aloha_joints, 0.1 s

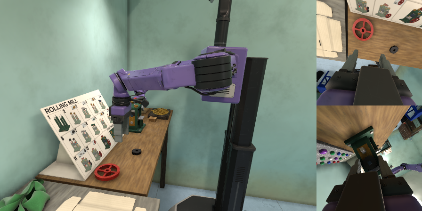R joints 80 48 65 73 144 74 -114, 512 -166 105, -16 86 -48, -95 0 32, 53. L joints 85 80 83 113 -66 -97 63, 437 370 155, 0 1 -100, 0 -100 -1, 65. Torso joints 817. Base. Camera 212 1001 452, 13 -96 -25, -99 -15 4
[1.491, 1.400, 1.456, 1.978, -1.153, -1.684, 1.096, 0.69, 1.403, 0.837, 1.134, 1.282, 2.517, 1.288, -1.984, 0.56, 0.817, 0.000, 0.000, 0.000]

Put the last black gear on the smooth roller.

[1.491, 1.401, 1.456, 1.980, -1.153, -1.685, 1.097, 0.69, 1.483, 0.865, 1.089, 1.282, 2.443, 1.375, -1.932, 0.56, 0.817, 0.000, 0.000, 0.000]
